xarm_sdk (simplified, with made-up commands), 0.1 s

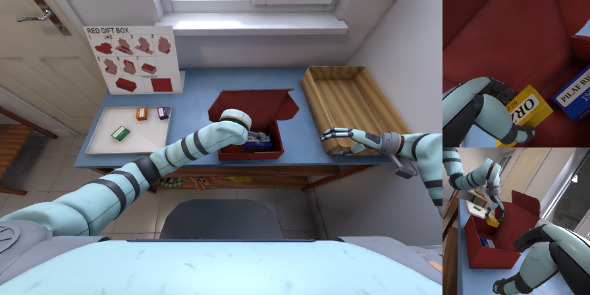R 350 -362 905, 6 54 -84, 58 67 47, 59, tips 13 3 104, 18 75 105, 4 76 105. L 430 -53 866, 1 -7 -100, -100 -3 0, 40, tips 13 -13 104, 18 -65 105, 3 -66 105. Base. Head 0 56. Camera 129 -2 1341, 44 0 -90, 0 -100 0
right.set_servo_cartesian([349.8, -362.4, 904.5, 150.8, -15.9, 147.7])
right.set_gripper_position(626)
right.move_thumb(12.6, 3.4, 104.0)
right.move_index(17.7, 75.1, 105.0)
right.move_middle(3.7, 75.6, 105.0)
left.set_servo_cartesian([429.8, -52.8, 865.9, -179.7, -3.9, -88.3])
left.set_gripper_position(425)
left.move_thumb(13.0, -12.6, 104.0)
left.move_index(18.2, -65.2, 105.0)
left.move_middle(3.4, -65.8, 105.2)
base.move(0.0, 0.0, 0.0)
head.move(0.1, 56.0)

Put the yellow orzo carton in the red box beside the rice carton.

right.set_servo_cartesian([350.0, -362.7, 904.4, 150.8, -15.9, 147.7])
right.set_gripper_position(623)
right.move_thumb(12.5, 3.5, 104.1)
right.move_index(17.9, 74.7, 105.7)
right.move_middle(3.7, 75.0, 105.0)
left.set_servo_cartesian([430.9, -52.9, 860.8, -179.8, -3.9, -88.3])
left.set_gripper_position(268)
left.move_thumb(13.4, -23.3, 102.9)
left.move_index(17.9, -58.3, 104.2)
left.move_middle(3.4, -61.4, 104.3)
base.move(0.0, 0.1, 0.0)
